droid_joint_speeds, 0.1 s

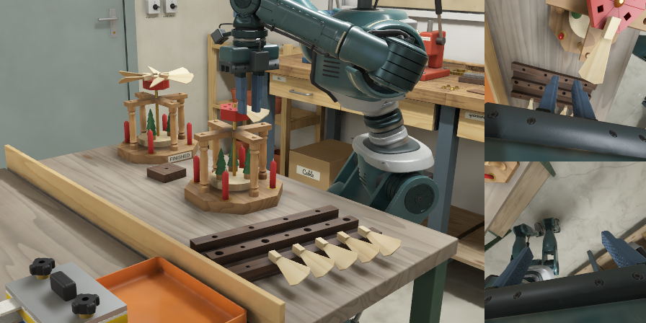R joints 160 66 -119 110 -51 115 -134, 304 -325 360, 0 0 -100, 0 -100 0, 110. L joints 108 72 -85 104 -79 111 -33, 402 378 236, 0 1 -100, -92 -40 0, 22. Torso joints 363. Base. Camera 607 1489 500, -16 -93 -32, -99 17 1

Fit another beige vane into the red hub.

[0.00, 0.00, 0.00, 0.00, 0.00, 0.00, 0.00, 0.00, -0.27, 0.44, -0.04, -0.41, -0.32, -0.23, -0.94, 0.77, 0.000, 0.000, 0.000, 0.00]
